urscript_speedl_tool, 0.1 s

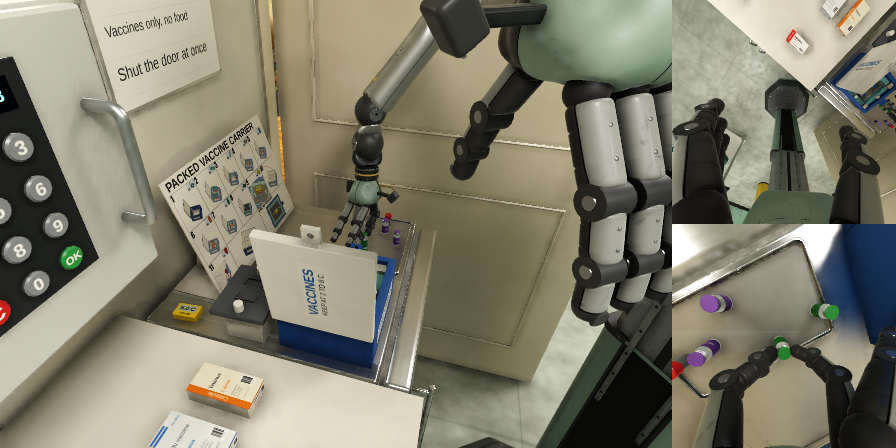R 79 612 851, 0 98 -21, -62 -17 -77, 13, tips 0 -16 145, 23 102 130, 0 15 147, -23 101 130. L 127 139 219, 0 100 0, -31 0 95, 126, tips 0 76 145, 23 -74 147, 0 -74 147, -23 -74 147. Base. Camera 665, 0 57 82, 100 -1 0

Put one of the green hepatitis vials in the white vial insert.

speedl(in_tool([0.004, 0.007, -0.053, 0.00, 0.00, 0.00]), a=5) # right
rq_move(255) # right
set_thumb([0.000, 0.000, 0.000]) # right
set_index([0.000, 0.000, 0.000]) # right
set_middle([0.000, 0.000, 0.000]) # right
set_ring([0.000, 0.000, 0.000]) # right
speedl(in_tool([0.000, 0.000, 0.000, 0.00, 0.00, 0.00]), a=5) # left
rq_move(0) # left
set_thumb([0.000, 0.000, 0.000]) # left
set_index([0.000, 0.000, 0.000]) # left
set_middle([0.000, 0.000, 0.000]) # left
set_ring([0.000, 0.000, 0.000]) # left
set_base([0.000, 0.000, 0.00])
